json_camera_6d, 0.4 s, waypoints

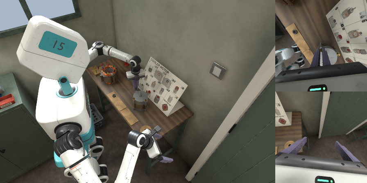R 143 304 904, 58 40 71, 32 69 -64, 128. L -14 -26 1316, 0 68 73, 96 -22 20, 9. Camera 1891, 0 -68 -73
{"right": {"position": [0.143, 0.304, 0.904], "rotation": [0.753, -0.599, -0.273, 0.319, 0.695, -0.644], "gripper": 0.128}, "left": {"position": [-0.014, -0.026, 1.316], "rotation": [-0.292, -0.702, 0.649, 0.956, -0.216, 0.196], "gripper": 0.009}}

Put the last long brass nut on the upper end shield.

{"right": {"position": [0.144, 0.304, 0.904], "rotation": [0.753, -0.599, -0.273, 0.319, 0.695, -0.644], "gripper": 0.128}, "left": {"position": [-0.014, -0.020, 1.324], "rotation": [-0.292, -0.702, 0.650, 0.956, -0.218, 0.195], "gripper": 0.000}}
